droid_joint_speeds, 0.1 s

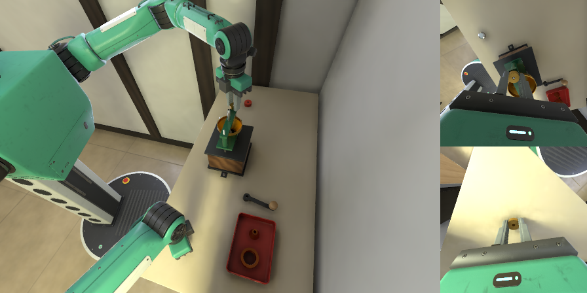R joints 92 53 -106 113 -95 76 -151, 525 -257 816, 0 0 -100, -52 85 0, 22. L joints 107 27 -99 79 105 -92 -84, 669 134 1023, -1 0 -100, 69 -72 -1, 22. Torso joints 555. Base. Camera 688 -379 1474, -9 60 -80, 100 7 -6

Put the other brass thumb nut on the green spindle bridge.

[0.00, 0.00, 0.00, 0.00, 0.00, 0.00, 0.00, 1.00, -0.11, 0.00, 0.16, -0.03, -0.08, -0.12, -2.21, 1.00, 0.001, 0.000, 0.000, 0.00]
